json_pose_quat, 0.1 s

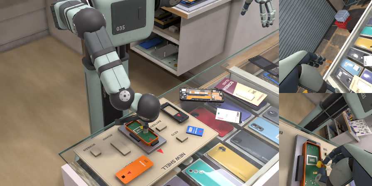R 477 -133 41, 0 9 -100, -88 48 4, 4, tips 15 26 90, 16 50 92, 5 37 55, -8 35 50. L 463 281 317, 0 0 -100, -100 0 0, 81, tips 13 10 103, 18 -89 104, 3 -89 105, -11 -90 102. Base. Camera 1192 -572 818, -69 40 -61, 50 87 0
{"right": {"position": [0.477, -0.133, 0.041], "rotation": [0.021, -0.508, 0.860, 0.038], "gripper": 0.004, "thumb": [0.015, 0.026, 0.090], "index": [0.016, 0.050, 0.092], "middle": [0.005, 0.037, 0.055], "ring": [-0.008, 0.035, 0.050]}, "left": {"position": [0.463, 0.281, 0.317], "rotation": [0.001, 0.707, -0.707, 0.000], "gripper": 0.081, "thumb": [0.013, 0.010, 0.103], "index": [0.018, -0.089, 0.104], "middle": [0.003, -0.089, 0.105], "ring": [-0.011, -0.090, 0.102]}, "base": [0.000, 0.000, 0.000]}

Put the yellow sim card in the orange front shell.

{"right": {"position": [0.467, -0.140, 0.038], "rotation": [0.019, -0.636, 0.770, 0.049], "gripper": 0.000, "thumb": [0.015, 0.030, 0.089], "index": [0.016, 0.047, 0.090], "middle": [0.005, 0.037, 0.056], "ring": [-0.008, 0.034, 0.050]}, "left": {"position": [0.462, 0.281, 0.317]}}
